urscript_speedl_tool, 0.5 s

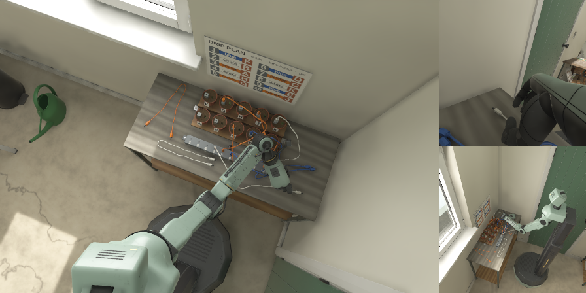R 311 1442 197, 46 88 -10, 12 -17 -98, 13, tips 23 34 129, 23 79 131, 8 53 90, -13 48 80. Base. Camera 1519, 0 97 24, 100 0 0

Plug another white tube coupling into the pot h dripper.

speedl(in_tool([0.003, 0.053, 0.076, 0.04, -0.17, 0.58]), a=5)
rq_move(226)
set_thumb([0.000, 0.000, 0.000])
set_index([0.000, 0.000, 0.000])
set_middle([0.000, 0.000, 0.000])
set_ring([0.000, 0.000, 0.000])
set_base([0.000, 0.000, 0.000])
